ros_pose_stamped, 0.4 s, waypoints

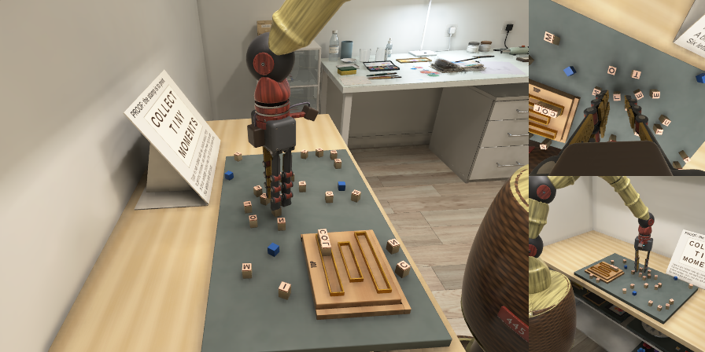R 483 -367 75, 0 1 -100, 8 -100 -1, 32. Camera 703 157 472, -30 -80 -53, -93 38 -5
pose: {position: {x: 0.4834, y: -0.3671, z: 0.0752}, orientation: {x: -0.999, y: -0.043, z: 0.000, w: 0.004}}
gripper: {position: 0.0319}

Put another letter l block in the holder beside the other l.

pose: {position: {x: 0.4846, y: -0.3670, z: 0.0485}, orientation: {x: -0.999, y: -0.038, z: 0.001, w: 0.003}}
